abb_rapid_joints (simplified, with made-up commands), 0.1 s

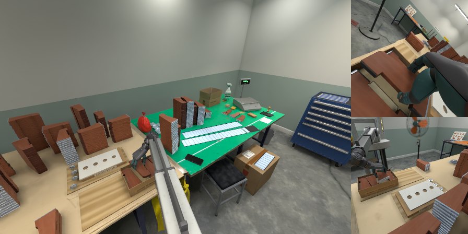R joints 27 83 281 42 -104 -116, 708 -205 123, 2 17 -98, -1 98 17, 59, tips 15 8 123, 23 82 123, 6 82 123, -8 28 65, -17 31 57. Torso joints 696. Base. Camera 19 106 904, 63 -62 -48, -70 -71 0
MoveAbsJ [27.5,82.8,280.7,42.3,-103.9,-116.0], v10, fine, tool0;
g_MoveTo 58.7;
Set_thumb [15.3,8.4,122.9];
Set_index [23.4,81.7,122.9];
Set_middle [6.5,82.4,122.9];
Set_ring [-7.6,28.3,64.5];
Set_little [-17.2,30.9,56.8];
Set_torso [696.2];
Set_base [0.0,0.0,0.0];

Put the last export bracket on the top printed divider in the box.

MoveAbsJ [27.4,82.4,280.3,42.3,-103.5,-115.4], v20, fine, tool0;
g_MoveTo 43.7;
Set_thumb [17.2,41.4,115.2];
Set_index [21.8,63.4,121.0];
Set_middle [6.1,64.0,118.9];
Set_ring [-7.7,28.2,63.7];
Set_little [-16.8,31.0,57.3];
Set_base [0.1,0.0,0.0];
